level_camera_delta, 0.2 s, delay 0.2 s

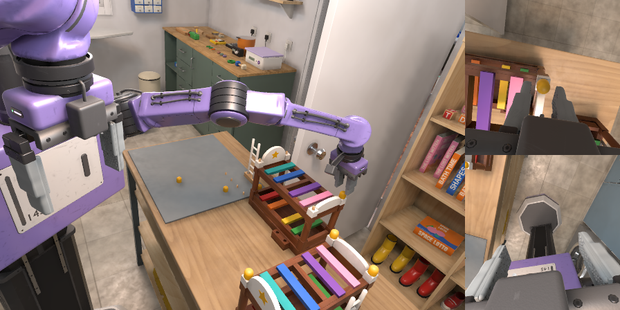R -167 249 306, 0 100 0, -50 0 -87, 94. L 394 546 727, 22 97 13, 52 0 -85, 31. Base. Camera 793, 5 54 84, 100 -10 0

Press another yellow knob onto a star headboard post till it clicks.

R499500500 L411501499498500505509 B500500500
